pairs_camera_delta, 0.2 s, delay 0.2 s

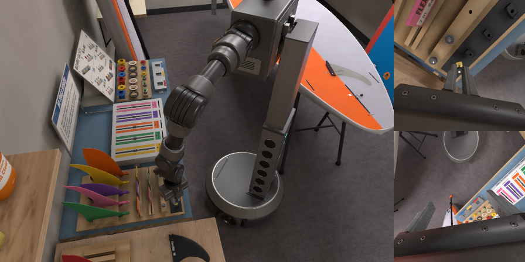R 108 -594 1376, 1 69 73, -47 65 -60, 110. L -89 286 1197, 2 69 73, 79 -45 41, 13. Base. Camera 1105, -1 -68 -73

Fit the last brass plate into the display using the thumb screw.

R: position x=+0 y=+0 z=+0 | L: position x=+0 y=+1 z=+0 rotation rx=+1.2 ry=+34.8 rz=+37.3 grip=-13 | base forward=+0 left=+0 turn_left=+0.0
